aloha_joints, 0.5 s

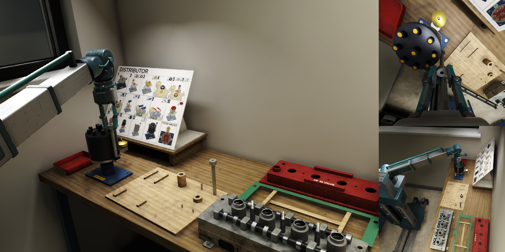R joints 70 102 154 154 0 -102 164, 312 -704 225, 0 1 -100, -80 -60 0, 22. Torso joints 654. Base. Camera -609 -66 587, 62 -71 -34, -77 -63 -8
[1.214, 1.778, 0.154, 0.154, 0.001, -1.783, 2.855, 0.23, 0.654, 0.000, 0.000, 0.000]

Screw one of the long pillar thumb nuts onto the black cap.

[1.213, 1.782, 0.153, 0.153, -0.002, -1.778, 2.221, 0.39, 0.654, 0.000, 0.000, 0.000]
